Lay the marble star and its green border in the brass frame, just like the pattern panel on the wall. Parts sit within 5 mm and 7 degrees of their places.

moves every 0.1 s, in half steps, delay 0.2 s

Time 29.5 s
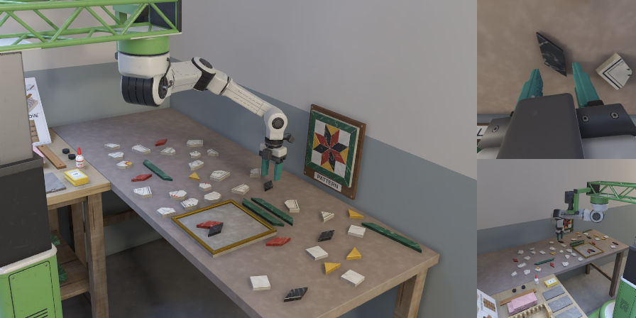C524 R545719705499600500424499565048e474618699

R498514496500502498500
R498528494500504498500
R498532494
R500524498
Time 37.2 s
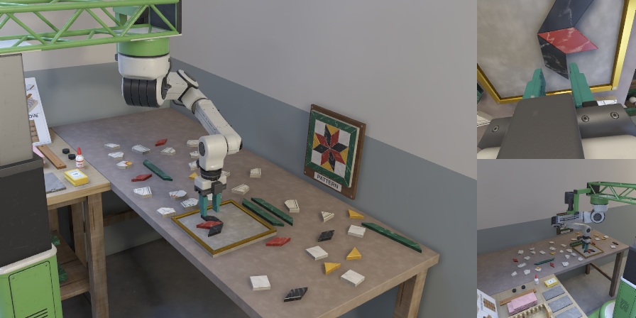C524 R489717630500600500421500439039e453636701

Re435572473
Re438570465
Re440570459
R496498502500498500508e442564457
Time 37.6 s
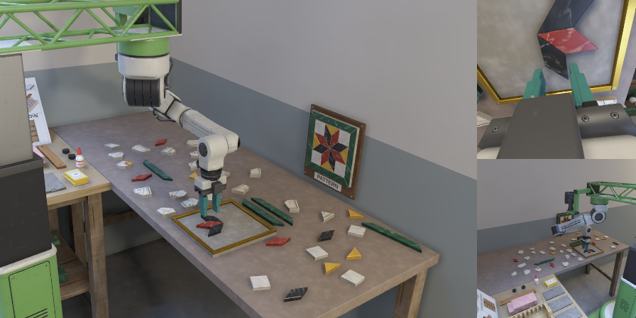C524 R489718630500600500421500439039e442648697

R483484519500490500500e437528475
R466468540500480500500e426484496
R449468561500472500500e400454505
R438480571500468500500e382446496
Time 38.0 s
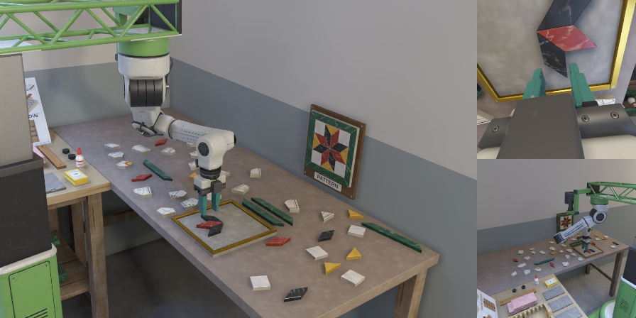C524 R487715633500600500424500435039e424657690

R434492577500468500500e375442483
R434498577500468500500e379442472
R432500578500468502500e386442462
R434500579500468502500
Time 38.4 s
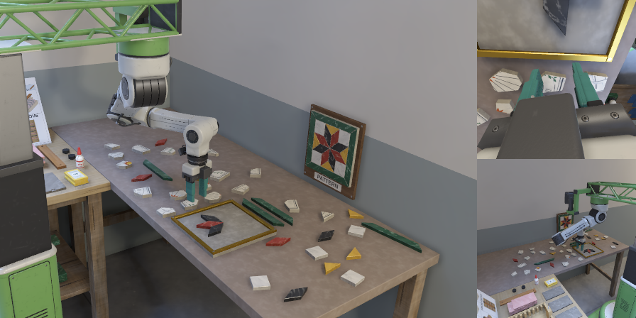C524 R474712648500600500441500419047e399645687

R434500577500466500500
R434500577502466500500
R434498579502468500500
R434498579500468500500
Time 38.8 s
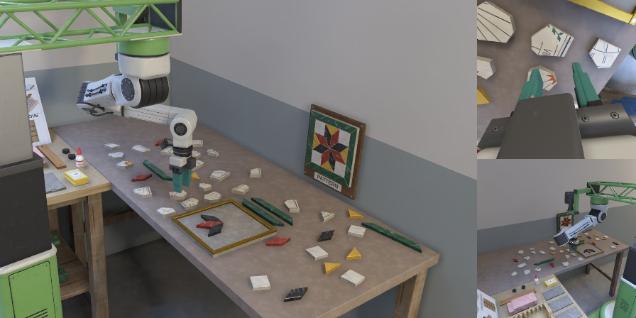C524 R460712664500600500462499407047e378634676

R434500579500468500500
R434500577500468500500
R434500577500468500500
R434502579502468500500
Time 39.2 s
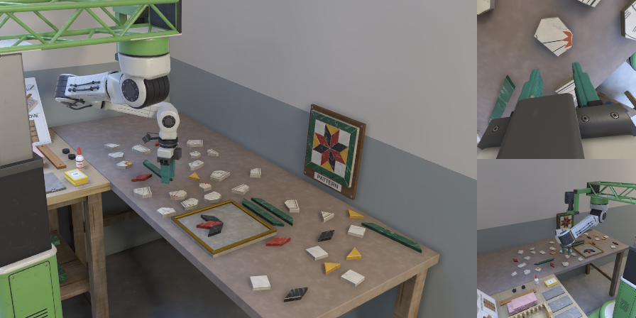C524 R446712681499600500485500401047e367627667

R436506579502468500500
R436510575500468500500
R442516567500470500500
R453522556502476500500
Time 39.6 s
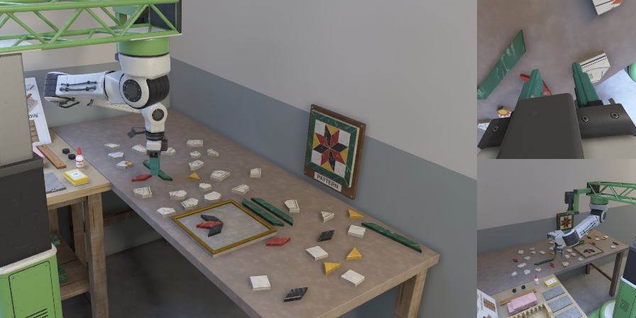C524 R432712698500600500509500400047e363626661

R468526538502482500500
R479524525500486500500
R489514511
R496504504
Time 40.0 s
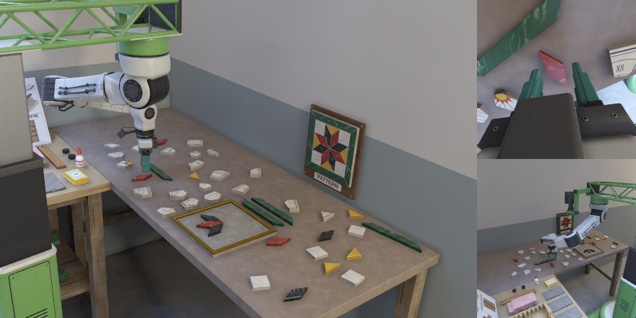C524 R423717708500600500525500403047e363630659

R500500500
hold
R502500498
R502512494
R504526492502498500500
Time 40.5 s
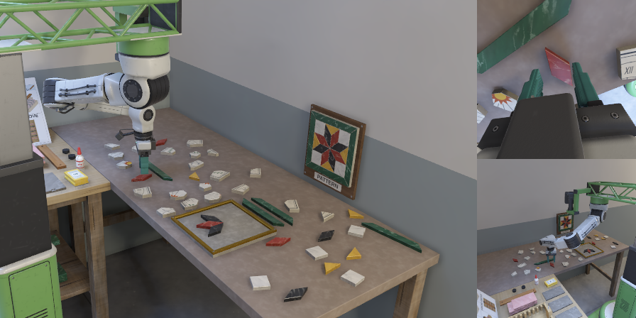C524 R422719709500600499527500404047e363630660

R502530494
R502526496
R498516502
R500508504500500500460
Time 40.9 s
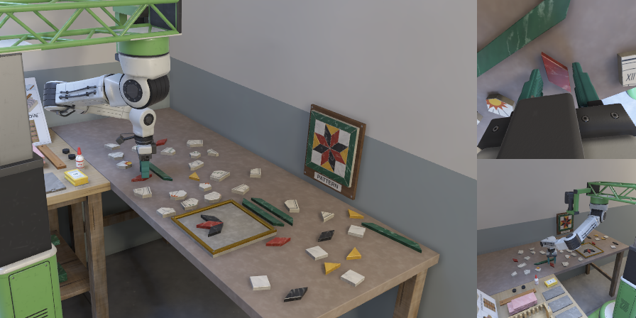C524 R423723708500600500528500404047e364633659

R500504502500500500460
R502502496500500500460
R500500496500500500460
R500498498500500500465
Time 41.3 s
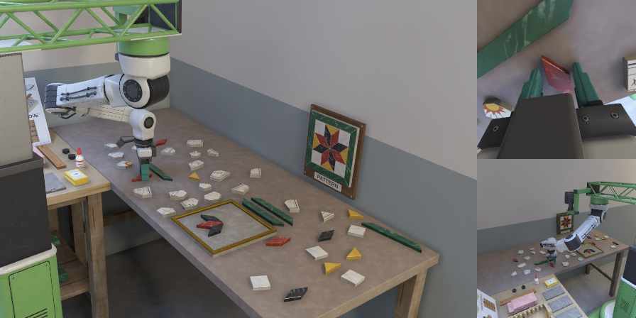C524 R422726708500600500528500404039e365634659

hold
hold
R500500500
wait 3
R500480498
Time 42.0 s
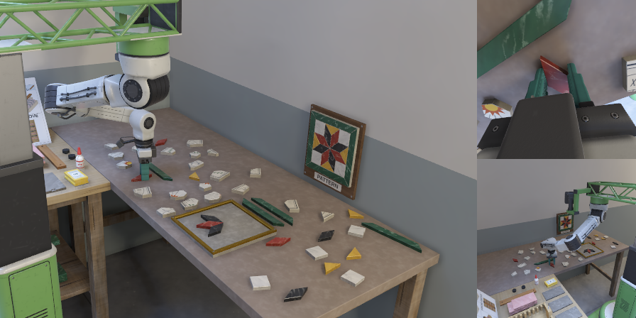C524 R422726708500600500528500404033e364634659

R504458496500498500500
R517444483500488500500
R536442468500478500500e494474504
R555454449500472500500
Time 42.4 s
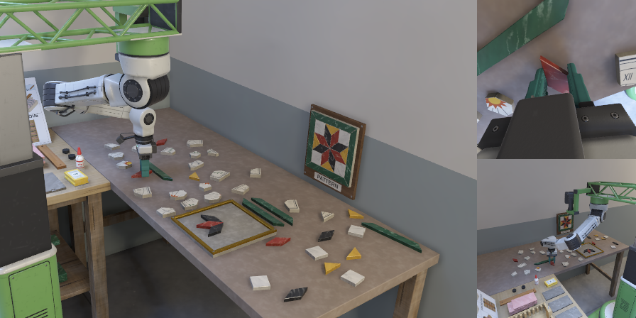C524 R424718706500600500531500405033e363631658

R570472436498470500500
R576488428498470500500
R576496428500470500500
R576498426500468500500
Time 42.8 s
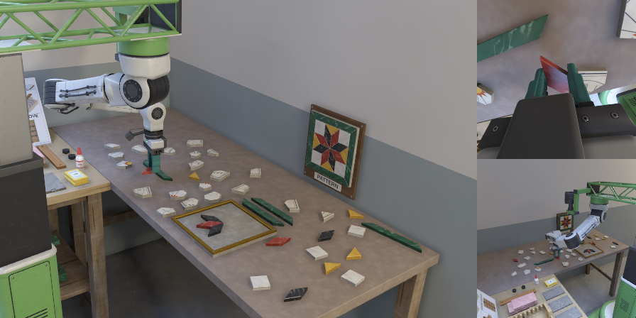C524 R435712696500600500549500413033e364630660

R578500426500468500500
R578500428500470500500
R576500428498470500500
R576500426498468500500
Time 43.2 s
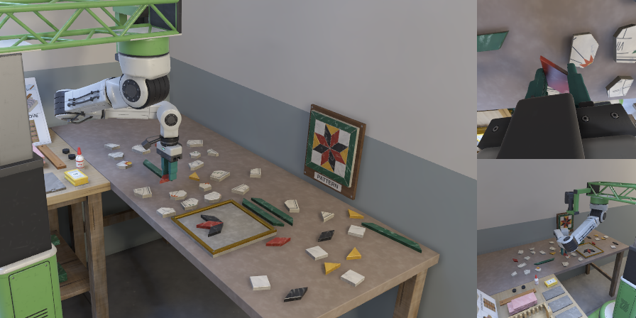C524 R454712678500600501569501428033e373644665

R576500426500468500500
R578500428500470500500e581568522
R578498428500470500500e592546541
R578500428500468500500e603524560
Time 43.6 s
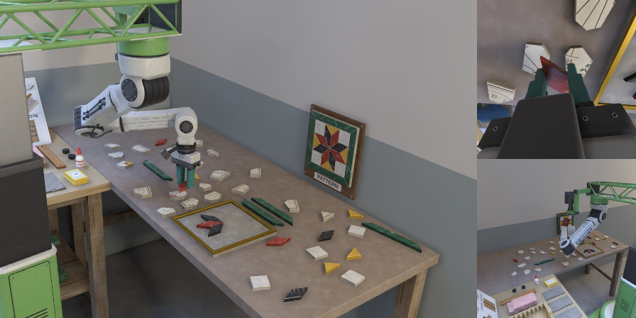C524 R470712663500600500584500445033e388659670

R576502426500468500500e613512564
R576506426500468498500e621510556
R574510430500470498500e626508545
R565516437498472500500e613506530
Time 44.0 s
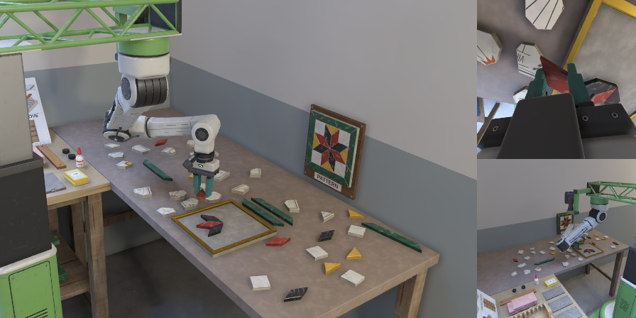C524 R484712649499600500593501463033e405662679

R553522449498476500500e588514507
R538524466500482498500e551524491
R523522479500488498500e525524483
R511512491
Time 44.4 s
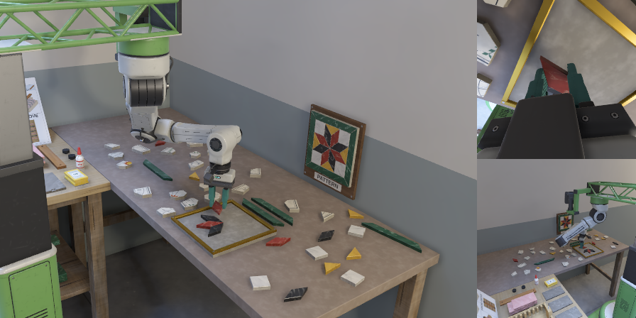C524 R497716637499600500598501482033e429664686

R504504496500498500500
hold
hold
R498500500
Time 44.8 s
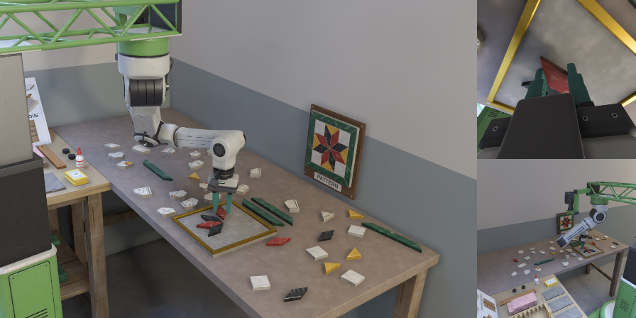C524 R500719635500600500599500486033e433668683

hold
R498502500
R498506502
R498508502
R500508500
R500510498
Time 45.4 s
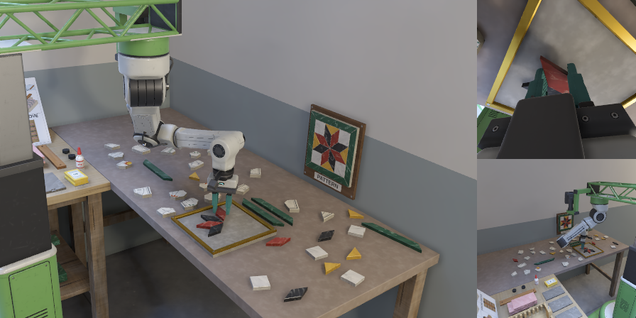C524 R499720635500600500599500486033e432668683

R498510498
R498510498
R498506498
hold
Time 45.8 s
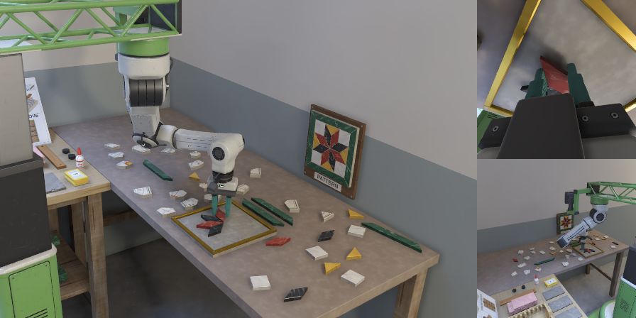C524 R499722635500600500599500486033e431668683

hold
hold
R500500500500500500510
R500500500500500500506
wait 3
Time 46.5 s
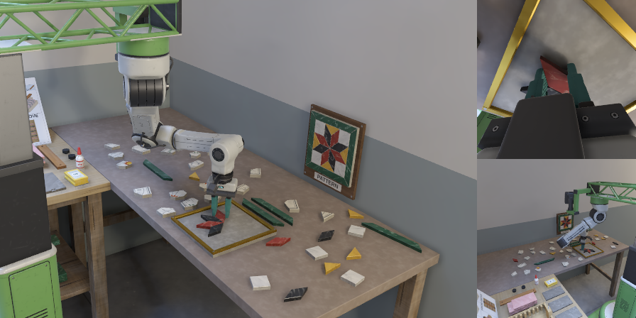C524 R499723635500600500599500486033e431668683

hold
R500492498
R504474498500502500500
R516458495500508500508
R545452490500518500500e577468530
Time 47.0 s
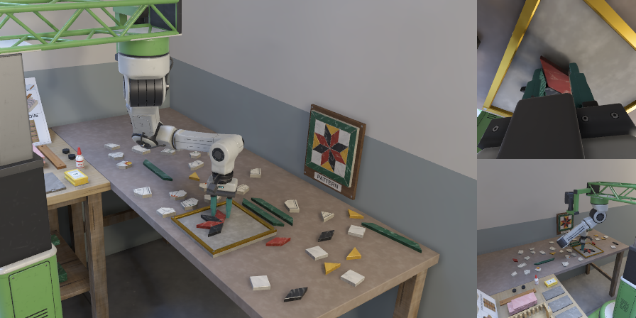C524 R499722635500600500599500486039e431668683

R571460484500528500500e610460532
R595474479500532500500e622472512
R605488476500534500500e619486492
R608494474500536498500e613484484
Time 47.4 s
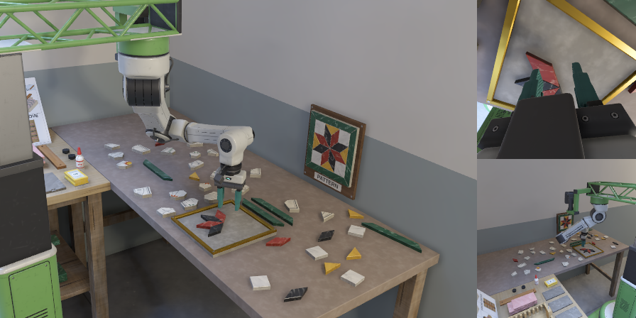C524 R508713633500600500596500473047e446663687

R607498476500536498500e607480480
R609500476500534498500e604476473
R609502476500534498500e598472469
R609500476500536498500
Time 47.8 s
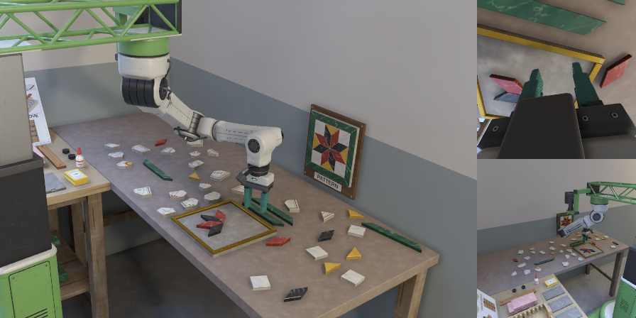C524 R530711628499600500587500450047e470660684

R609500476500536498500
R609500476500534498500
R609504478500534498500
R609506478500536498500
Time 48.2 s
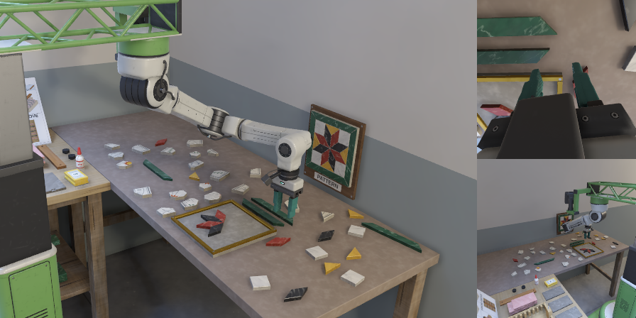C524 R556712622499600500568500427047e496652673

R603514479500534498500
R589520483500530498500
R569526488500524498500
R546526492502518498500
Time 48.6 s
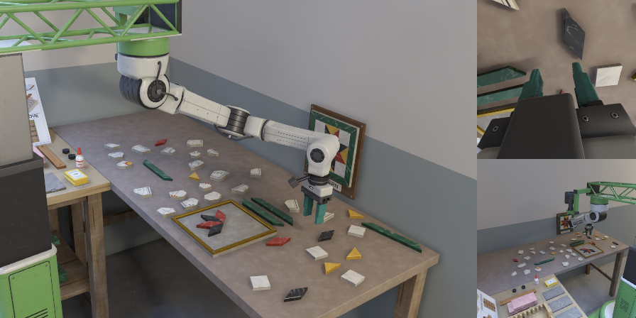C524 R578714616499600500548500412047e511647659

R528524497502512498500
hold
R504504504
hold
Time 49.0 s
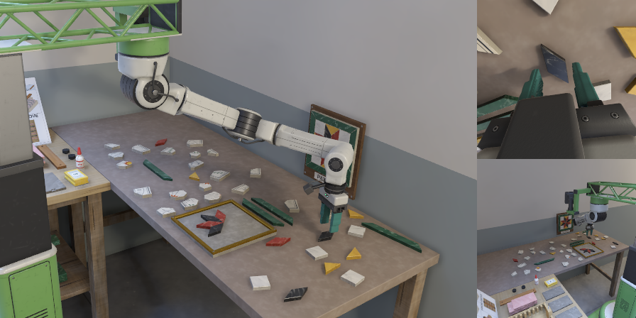C524 R587718614499600500538500407047e515646653

R500500502
R500506502
R500518504500496500500
R500528504
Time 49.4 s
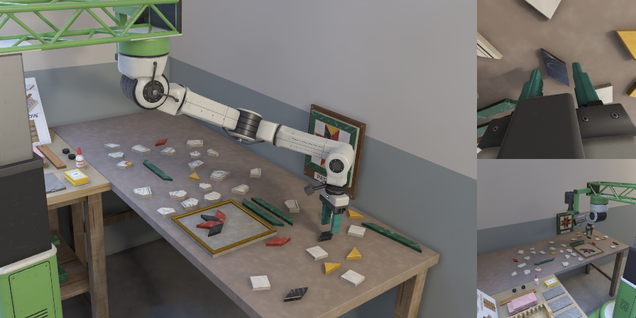C524 R587719615500600500538500407047e515647653

R500528502
R498522502
R498512504
R500506504500500500460
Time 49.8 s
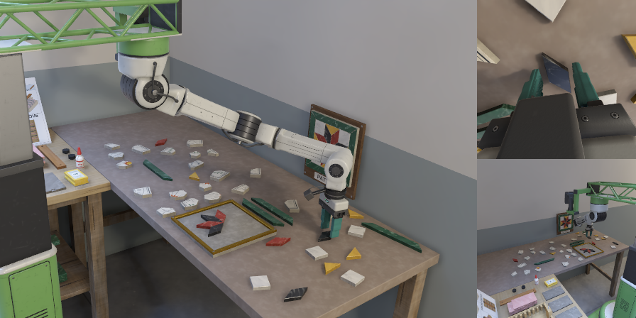C524 R588724615500600500539500408047e515649651

R500502500500500500460
R500502496500500500460
hold
hold
